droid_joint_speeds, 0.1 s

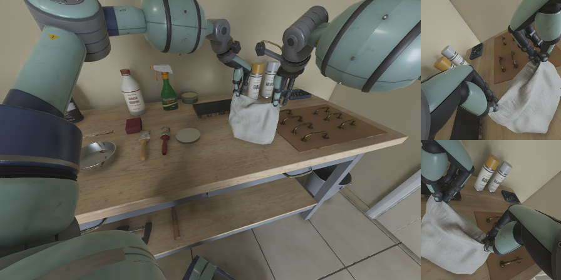R joints 107 1 -87 64 -108 81 -121, 645 85 161, 0 0 -100, 100 9 0, 0, tips 15 40 125, 22 49 125, 7 51 126, -12 47 122. L joints -49 144 50 77 122 -48 5, 669 223 160, -1 -1 -100, -91 41 1, 0, tips 16 -39 124, 21 -51 126, 7 -50 125, -12 -47 122. Torso joints 225. Camera 122 42 364, 69 39 -61, 49 -87 -1

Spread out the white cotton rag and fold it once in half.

[0.18, -0.33, 0.11, -0.66, 0.13, 0.07, -0.36, 1.00, 0.000, 0.000, 0.000, 0.000, 0.000, 0.000, 0.000, 0.000, 0.000, 0.000, 0.000, 0.000, 0.09, -0.01, 0.20, -0.19, -0.39, -0.41, 0.60, 1.00, 0.000, 0.000, 0.000, 0.000, 0.000, 0.000, 0.000, 0.000, 0.000, 0.000, 0.000, 0.000, -0.007]
